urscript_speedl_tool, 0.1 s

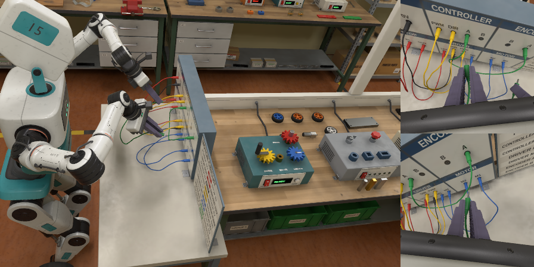R -40 966 1002, 56 79 27, -14 41 -90, 11. L -60 916 1152, 56 82 10, 46 -21 -86, 11. Base. Camera 1204, 9 68 72, 99 -13 0

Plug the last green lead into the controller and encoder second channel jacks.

speedl(in_tool([0.073, -0.106, 0.067, 0.44, -0.16, -0.39]), a=5) # right
rq_move(255) # right
speedl(in_tool([0.081, 0.099, 0.067, -0.30, -0.10, 0.37]), a=5) # left
rq_move(255) # left
set_base([0.000, 0.000, 0.00])
